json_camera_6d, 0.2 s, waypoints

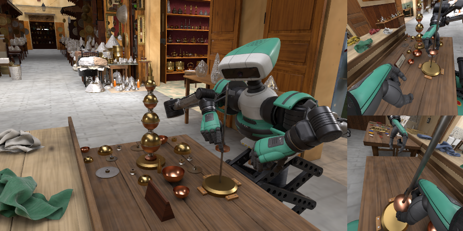R 186 117 998, 35 92 18, -25 28 -93, 32, tips 16 13 124, 15 77 126, 6 45 62, -10 43 56, -22 42 51. L 262 146 742, 12 76 64, 94 12 -32, 25, tips 15 -19 125, 15 -74 125, 6 -44 74, -10 -40 66, -22 -39 60. Base. Camera 578, 2 -96 -29
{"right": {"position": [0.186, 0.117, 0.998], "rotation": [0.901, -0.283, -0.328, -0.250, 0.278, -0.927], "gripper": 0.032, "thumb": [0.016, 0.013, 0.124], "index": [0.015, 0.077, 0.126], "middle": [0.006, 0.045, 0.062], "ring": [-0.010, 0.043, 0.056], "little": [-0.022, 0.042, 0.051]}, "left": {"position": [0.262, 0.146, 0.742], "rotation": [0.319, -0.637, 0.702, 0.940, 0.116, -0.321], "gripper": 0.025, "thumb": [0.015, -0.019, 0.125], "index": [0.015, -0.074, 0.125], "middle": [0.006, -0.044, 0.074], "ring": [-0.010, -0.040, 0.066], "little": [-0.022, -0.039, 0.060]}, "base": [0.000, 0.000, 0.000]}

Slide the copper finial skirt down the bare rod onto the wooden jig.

{"right": {"position": [0.185, 0.166, 1.013], "rotation": [0.901, -0.282, -0.329, -0.251, 0.278, -0.927], "gripper": 0.017, "thumb": [0.017, 0.025, 0.123], "index": [0.016, 0.066, 0.124], "middle": [0.006, 0.045, 0.063], "ring": [-0.010, 0.043, 0.055], "little": [-0.021, 0.041, 0.051]}, "left": {"position": [0.262, 0.146, 0.742], "rotation": [0.318, -0.638, 0.701, 0.940, 0.115, -0.322], "gripper": 0.025, "thumb": [0.015, -0.019, 0.125], "index": [0.016, -0.074, 0.125], "middle": [0.006, -0.044, 0.074], "ring": [-0.010, -0.040, 0.066], "little": [-0.021, -0.039, 0.060]}, "base": [0.000, 0.000, 0.000]}
